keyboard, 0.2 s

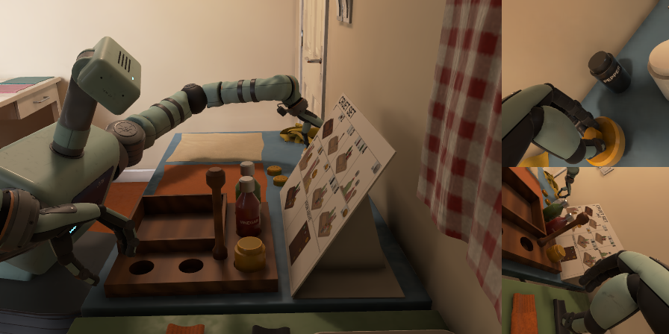R -187 310 462, 40 91 8, 63 -33 70, 40, tips 13 13 104, 18 66 105, 4 65 105. L 186 434 1255, 0 100 0, -99 0 15, 10, tips 13 -22 104, 18 -44 105, 3 -45 105. Base. Camera 482, -1 37 93, 100 2 0

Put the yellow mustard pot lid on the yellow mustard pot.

R> x1 L> a7 r30 s4 e1 x10
